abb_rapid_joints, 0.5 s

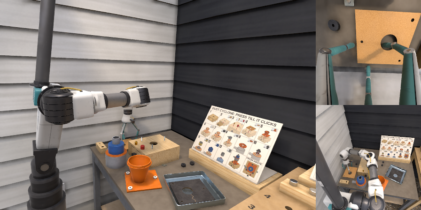R joints 99 -9 -109 61 -80 74 96, 534 221 20, 0 0 -100, -88 47 0, 100, tips 0 -56 200, 49 28 199, -49 28 200. Torso joints 242. Base. Camera -25 -963 579, 55 81 -22, 83 -56 4
MoveAbsJ [99.1,-8.9,-108.9,61.2,-79.6,73.8,96.2], vmax, fine, tool0;
g_MoveTo 100.2;
Set_thumb [0.0,-56.3,199.5];
Set_index [48.9,28.2,199.2];
Set_middle [-49.3,28.3,199.8];
Set_torso [241.8];
Set_base [0.0,0.0,0.0];

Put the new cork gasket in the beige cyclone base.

MoveAbsJ [99.1,-9.2,-109.0,60.9,-79.7,73.8,96.7], vmax, fine, tool0;
g_MoveTo 78.2;
Set_thumb [0.0,-44.0,199.5];
Set_index [37.9,21.9,199.2];
Set_middle [-39.3,22.6,199.8];
Set_base [0.1,0.0,0.0];
